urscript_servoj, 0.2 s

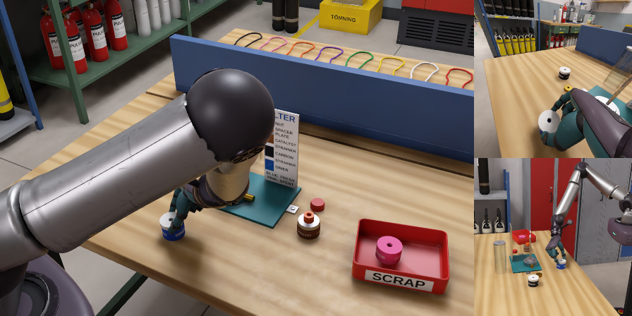R joints 39 64 42 108 22 24 -74, 442 129 42, -37 33 -87, 66 75 0, 27, tips 15 17 125, 15 74 125, 7 45 63, -10 42 57, -22 42 52. Torso joints 711. Base. Camera -23 -532 762, 58 57 -59, 68 -73 -5
servoj([0.6854, 1.1084, 0.7397, 1.8899, 0.3771, 0.4160, -1.2837])
rq_move(182)
set_thumb([0.015, 0.017, 0.125])
set_index([0.015, 0.074, 0.125])
set_middle([0.007, 0.045, 0.063])
set_ring([-0.010, 0.042, 0.057])
set_little([-0.022, 0.042, 0.052])
set_torso([0.711])
set_base([0.000, 0.000, 0.0000])

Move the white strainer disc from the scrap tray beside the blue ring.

servoj([0.6839, 1.1123, 0.7386, 1.8869, 0.3763, 0.4141, -1.2849])
rq_move(224)
set_thumb([0.016, 0.026, 0.123])
set_index([0.016, 0.066, 0.124])
set_ring([-0.010, 0.041, 0.057])
set_little([-0.021, 0.041, 0.052])
set_base([0.000, 0.000, -0.0001])
